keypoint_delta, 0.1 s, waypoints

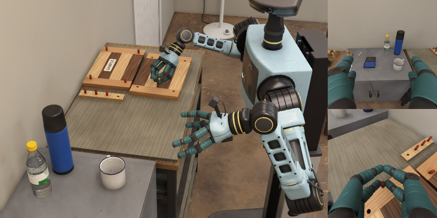R -42 1105 1681, -56 64 -53, -69 0 72, 0, tips 19 -4 131, 19 9 131, -19 12 131, -19 -10 131. L 46 815 967, -91 38 17, 19 4 98, 112, tips 19 66 131, 19 -66 131, -19 -66 131, -19 66 131. Base. Camera 1222, -1 60 80, 100 1 0

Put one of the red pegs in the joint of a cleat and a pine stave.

R553515509514501490512502488t500502499i500496499m500494498r500506497 L500500501501499500501499500 B500500500
